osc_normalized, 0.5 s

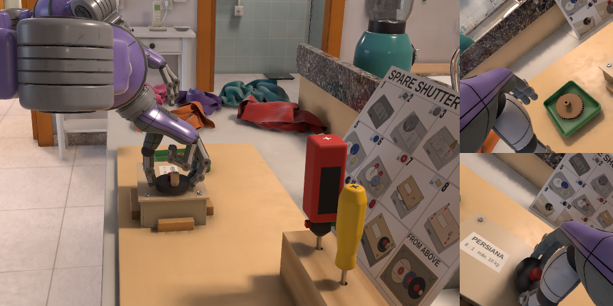R 502 -25 85, 0 1 -100, 100 0 0, 51, tips 16 11 124, 24 77 125, 6 77 125, -10 43 56. L 475 269 149, 0 0 -100, -100 1 0, 85, tips 15 3 124, 21 -96 126, 4 -97 125, -12 -98 122. Base. Camera 414 -905 445, 19 92 -33, 98 -19 3

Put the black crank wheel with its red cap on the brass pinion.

[0.003, -0.004, -0.019, 0.000, 0.000, 0.000, 0.25, -0.001, -0.050, 0.012, 0.000, 0.027, 0.006, 0.001, 0.027, 0.013, 0.000, 0.000, 0.000, 0.000, 0.000, 0.000, 0.000, 0.000, 0.000, -0.77, 0.000, 0.000, 0.000, 0.000, 0.000, 0.000, 0.000, 0.000, 0.000, 0.000, 0.000, 0.000, 0.000, 0.000, 0.000]
